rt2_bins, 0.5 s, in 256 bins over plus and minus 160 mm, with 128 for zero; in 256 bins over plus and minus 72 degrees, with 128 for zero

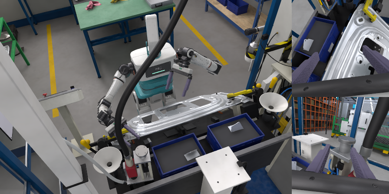R 713 -354 385, 88 47 -4, 48 -88 1, 57. L 448 9 379, 39 -50 -77, -86 -50 -11, 122. Base. Camera 1443 -408 1492, -67 15 -73, 31 95 -10

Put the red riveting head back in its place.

0 80 120 138 130 125 111 115 128 128 128 128 128 128 12 128 128 128
